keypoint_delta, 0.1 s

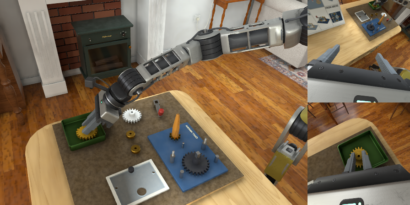R -181 558 538, -66 74 -14, -21 -1 98, 19. L 455 345 250, -73 67 16, 25 4 97, 110. Base. Camera 601, 3 64 77, 100 -4 0

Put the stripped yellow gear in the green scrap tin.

R500500500503500485497499516 L500500500 B500500500
